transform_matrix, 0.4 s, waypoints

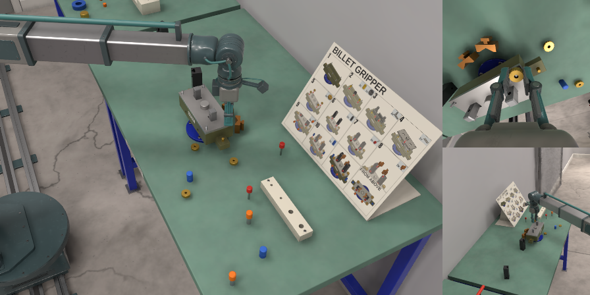R 747 -456 111, 0 0 -100, -49 -87 0, 23. Base. Camera 273 -1321 1027, 32 61 -73, 89 -46 0
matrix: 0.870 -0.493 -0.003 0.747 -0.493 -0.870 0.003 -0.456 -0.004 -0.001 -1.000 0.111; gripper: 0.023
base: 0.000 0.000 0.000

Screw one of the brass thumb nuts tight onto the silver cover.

matrix: 0.062 -0.998 -0.005 0.748 -0.998 -0.062 -0.002 -0.457 0.001 0.005 -1.000 0.111; gripper: 0.013
base: 0.000 0.001 0.000
